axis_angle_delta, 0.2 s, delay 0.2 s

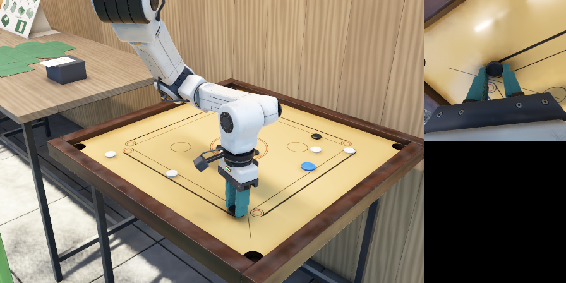R 466 -186 22, 0 0 -100, 23 97 0, 30. Base. Camera -151 -767 626, 60 65 -46, 73 -68 0

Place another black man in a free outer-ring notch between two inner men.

position: 7.3 4.7 2.3; rotation: 0.00 -0.02 -1.00 3.8; gripper: 2.6
